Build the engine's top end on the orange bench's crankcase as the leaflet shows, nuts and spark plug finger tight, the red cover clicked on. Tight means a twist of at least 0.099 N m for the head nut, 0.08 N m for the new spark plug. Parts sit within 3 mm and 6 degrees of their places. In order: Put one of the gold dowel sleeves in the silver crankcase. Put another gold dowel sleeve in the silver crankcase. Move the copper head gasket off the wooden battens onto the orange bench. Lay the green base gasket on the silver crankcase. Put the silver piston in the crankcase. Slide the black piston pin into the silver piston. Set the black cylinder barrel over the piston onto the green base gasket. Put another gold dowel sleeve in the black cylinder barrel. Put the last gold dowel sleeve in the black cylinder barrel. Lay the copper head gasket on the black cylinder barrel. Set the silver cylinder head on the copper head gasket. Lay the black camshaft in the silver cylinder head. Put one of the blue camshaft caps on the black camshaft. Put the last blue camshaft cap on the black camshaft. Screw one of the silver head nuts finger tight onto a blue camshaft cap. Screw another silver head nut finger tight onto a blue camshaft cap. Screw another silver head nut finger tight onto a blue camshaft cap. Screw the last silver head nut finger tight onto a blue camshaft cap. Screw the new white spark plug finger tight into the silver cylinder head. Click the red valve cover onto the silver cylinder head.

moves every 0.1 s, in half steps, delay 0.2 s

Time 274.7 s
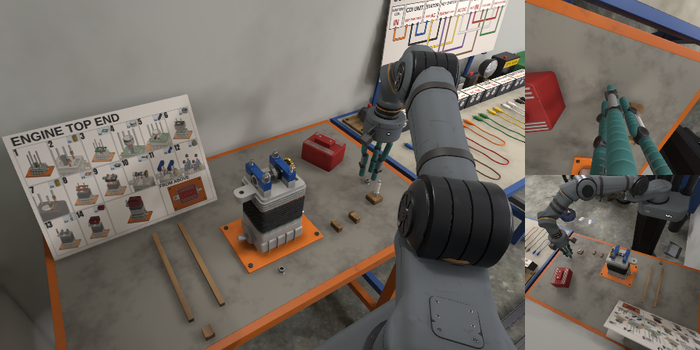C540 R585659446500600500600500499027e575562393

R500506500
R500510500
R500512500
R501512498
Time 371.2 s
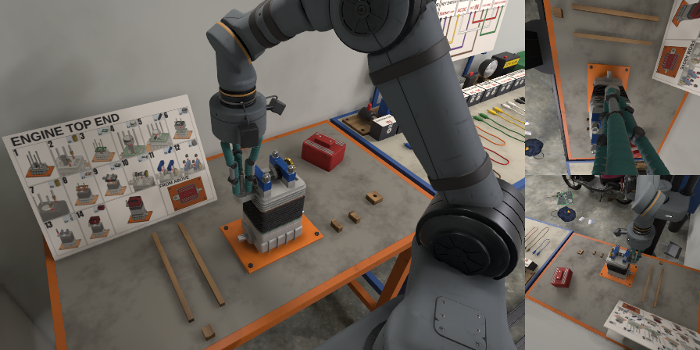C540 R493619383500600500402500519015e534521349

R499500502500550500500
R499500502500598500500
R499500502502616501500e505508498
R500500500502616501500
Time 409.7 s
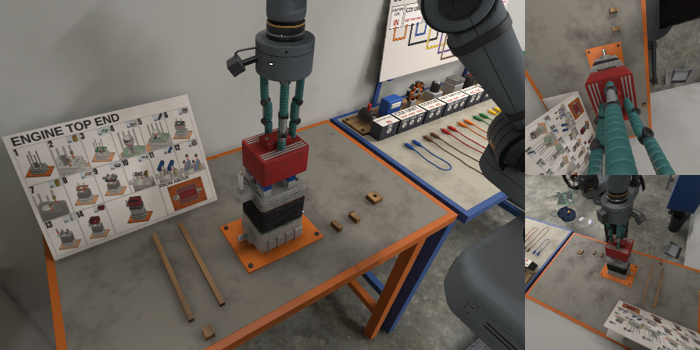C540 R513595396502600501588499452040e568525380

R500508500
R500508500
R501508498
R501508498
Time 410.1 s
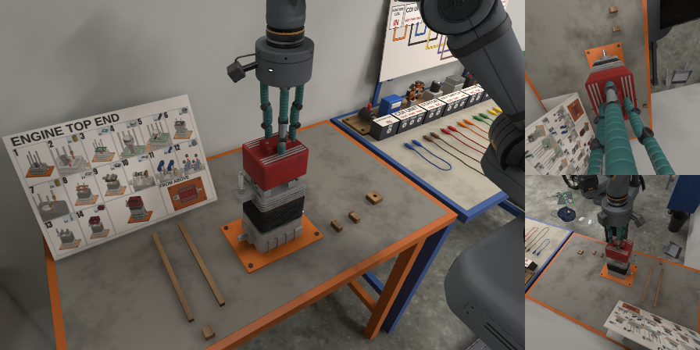C540 R513597396502600501588499452040e568526380

R502508501
R502508501
R500508500
R501508498
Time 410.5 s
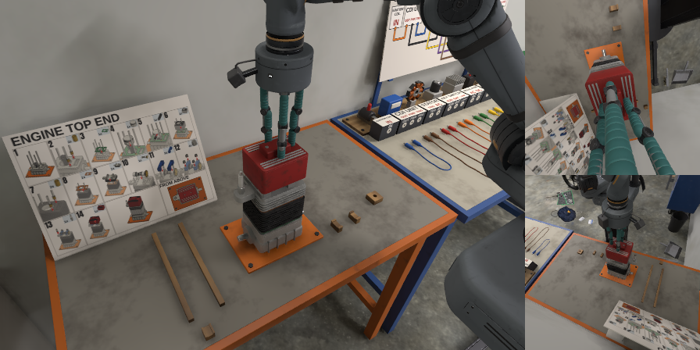C540 R513600396502600501588499452040e569526381

R501508498e501510503
R500508500
R500508500
R500508500
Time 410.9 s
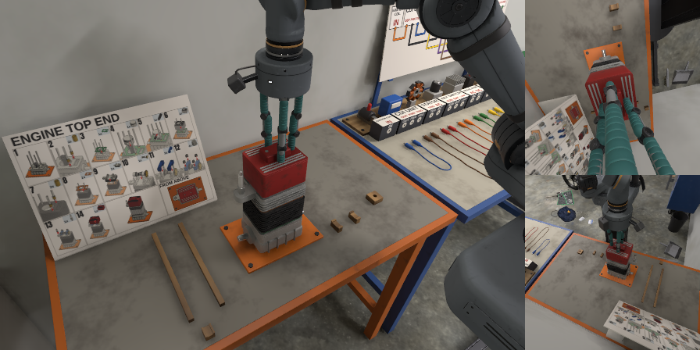C540 R513603395502600501588499452040e569528381

R501508498
hold
hold
hold
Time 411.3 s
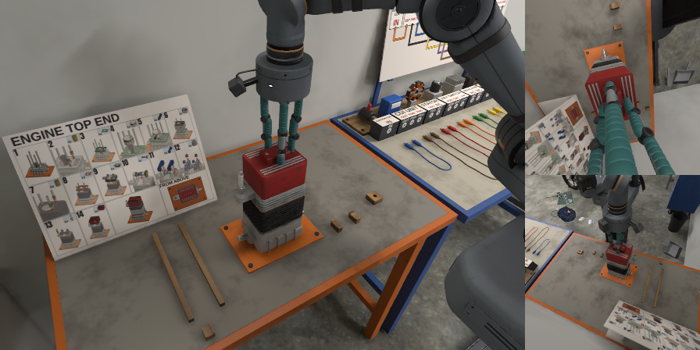C540 R513604396501600501588499452040e569528381

R498498499500500500500
hold
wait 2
R500498500
hold
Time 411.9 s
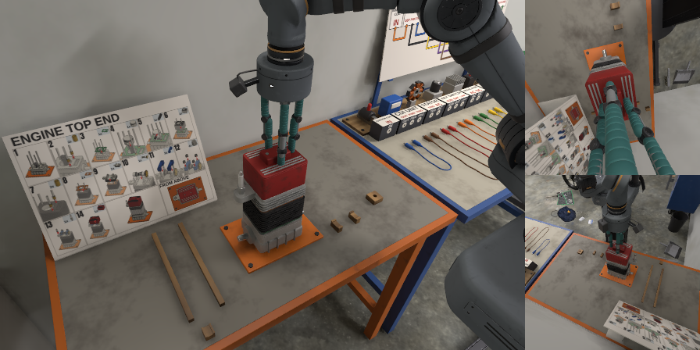C540 R513605396501600501588500452040e569528381

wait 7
R500500500500500500515
hold
hold
hold
hold
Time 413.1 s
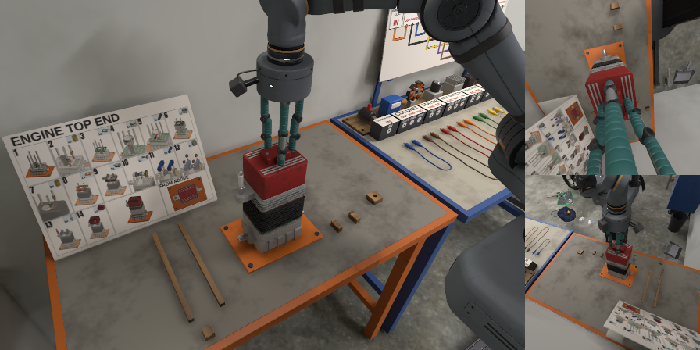C540 R513604396501600501588500452047e569528381

hold
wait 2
R501496498
R499490497501500498500
R499470497
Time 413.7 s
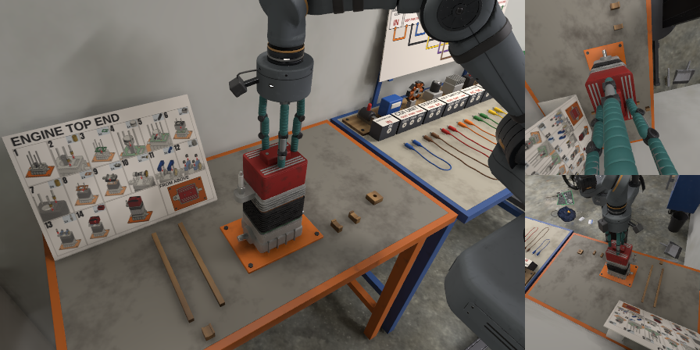C540 R513604396501600501588499452056e569528381

R498448499
R500432500
R501428498
R500442500
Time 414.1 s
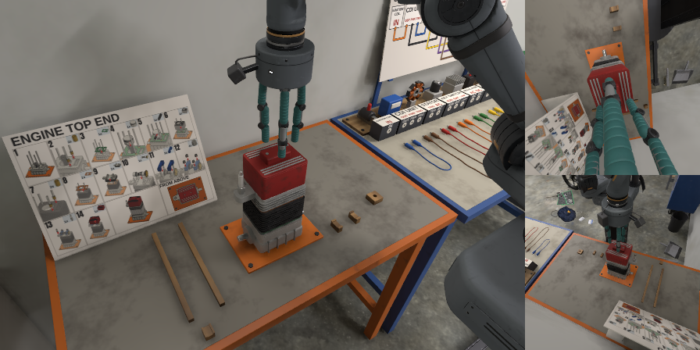C540 R513598396502600501588499452056e569526381

R498462499
R500482500
R500496500
hold
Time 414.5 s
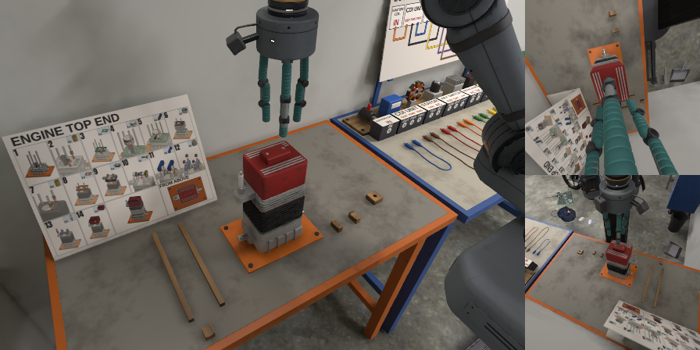C540 R513585395501600501588499452055e568523379

hold
hold
hold
hold
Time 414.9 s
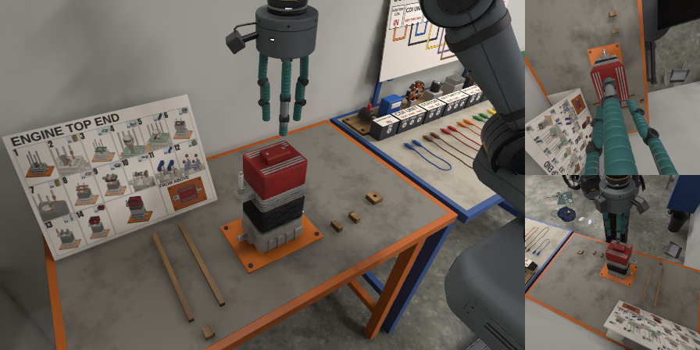C540 R513585396502600501588499452055e567523379

hold
hold
hold
hold
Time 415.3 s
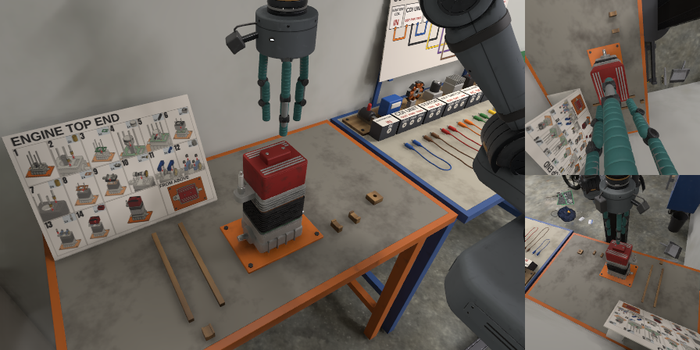C540 R513585396502600501588499452055e567523379

done
